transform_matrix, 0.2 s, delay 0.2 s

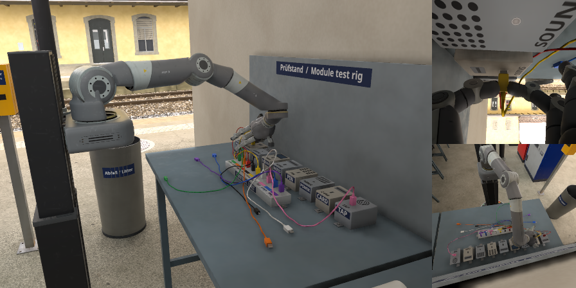R 777 283 84, -3 74 -67, -100 -1 3, 9, tips 0 -18 156, 30 95 177, 0 14 160, -30 94 177. Base. Camera 11 -1163 554, 35 89 -28, 93 -38 -3
matrix: -0.019 -0.999 -0.030 0.777 -0.669 -0.010 0.744 0.283 -0.743 0.034 -0.668 0.084; gripper: 0.009; thumb: 0.000 -0.018 0.156; index: 0.030 0.095 0.177; middle: 0.000 0.014 0.160; ring: -0.030 0.094 0.177
base: 0.000 0.000 0.000

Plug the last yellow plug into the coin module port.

matrix: -0.019 -0.999 -0.030 0.777 -0.669 -0.010 0.743 0.283 -0.743 0.034 -0.668 0.070; gripper: 0.000; thumb: 0.000 0.000 0.144; index: 0.030 0.094 0.177; middle: 0.000 -0.018 0.138
